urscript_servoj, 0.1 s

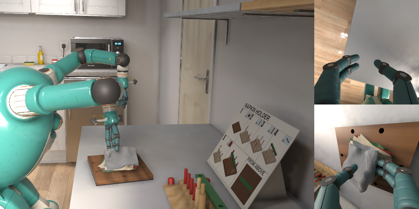R joints 122 66 -85 132 92 -103 -10, 397 -210 78, 9 -40 -91, -19 89 -41, 41, tips 0 -30 146, 12 28 147, -12 28 147. L joints 128 90 -88 112 -72 89 -26, 471 290 144, -1 0 -100, 26 -97 -1, 34, tips 0 26 146, 12 -25 147, -12 -25 146. Torso joints 357. Base. Camera 305 -1546 559, 19 96 -22, 98 -18 3
servoj([2.1225, 1.1530, -1.4864, 2.3080, 1.6040, -1.7914, -0.1771]) # right
rq_move(173) # right
set_thumb([0.000, -0.030, 0.146]) # right
set_index([0.012, 0.028, 0.147]) # right
set_middle([-0.012, 0.028, 0.147]) # right
servoj([2.2419, 1.5667, -1.5387, 1.9542, -1.2595, 1.5527, -0.4516]) # left
rq_move(187) # left
set_thumb([0.000, 0.026, 0.146]) # left
set_index([0.012, -0.025, 0.147]) # left
set_middle([-0.012, -0.025, 0.146]) # left
set_torso([0.357])
set_base([0.000, 0.000, 0.0000])

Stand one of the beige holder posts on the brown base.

servoj([2.1179, 1.1585, -1.4731, 2.3071, 1.6159, -1.7723, -0.1833]) # right
rq_move(186) # left
set_thumb([0.000, 0.026, 0.145]) # left
